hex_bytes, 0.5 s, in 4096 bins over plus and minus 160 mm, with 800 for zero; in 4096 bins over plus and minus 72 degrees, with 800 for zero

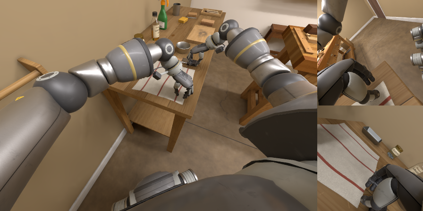R 193 387 549, 0 100 0, -92 0 38, 19, tips 13 23 104, 18 55 105, 3 55 105, -10 56 102, -24 57 92. L 100 387 323, -1 100 0, -93 -1 37, 19, tips 13 -24 105, 18 -55 105, 3 -55 105, -10 -56 102, -23 -57 92. Camera 1296, 0 82 57, 100 0 0

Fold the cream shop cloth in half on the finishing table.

8017F79548007FF7F1C458008008008008008008008008008008008008008008007FC7ED94F8008007F3C3E800800800800800800800800800800800800800800800
